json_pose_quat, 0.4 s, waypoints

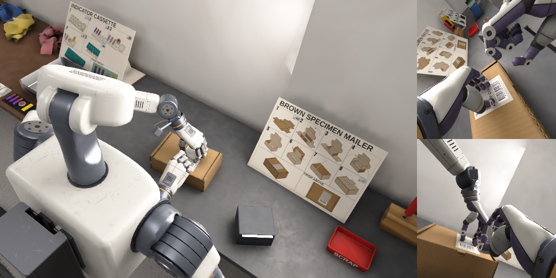R 443 58 145, 87 17 -47, 48 -5 87, 14, tips 18 26 107, 17 68 108, 6 43 74, -10 40 66, -21 39 60. L 519 74 90, 0 0 -100, -14 99 0, 31, tips 15 -24 124, 21 -69 125, 4 -70 125, -12 -71 121, -27 -73 109. Base. Camera -204 -427 1134, 59 35 -73, 57 -82 6
{"right": {"position": [0.443, 0.058, 0.145], "rotation": [0.298, 0.591, 0.621, 0.420], "gripper": 0.014, "thumb": [0.018, 0.026, 0.107], "index": [0.017, 0.068, 0.108], "middle": [0.006, 0.043, 0.074], "ring": [-0.010, 0.040, 0.066], "little": [-0.021, 0.039, 0.060]}, "left": {"position": [0.519, 0.074, 0.090], "rotation": [0.002, -0.069, 0.998, 0.000], "gripper": 0.031, "thumb": [0.015, -0.024, 0.124], "index": [0.021, -0.069, 0.125], "middle": [0.004, -0.070, 0.125], "ring": [-0.012, -0.071, 0.121], "little": [-0.027, -0.073, 0.109]}, "base": [0.000, 0.000, 0.000]}

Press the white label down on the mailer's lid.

{"right": {"position": [0.443, 0.058, 0.144], "gripper": 0.015, "middle": [0.006, 0.044, 0.073]}, "left": {"position": [0.493, 0.071, 0.095], "rotation": [0.001, -0.069, 0.998, 0.001], "gripper": 0.032, "thumb": [0.015, -0.023, 0.124], "index": [0.021, -0.070, 0.125]}}
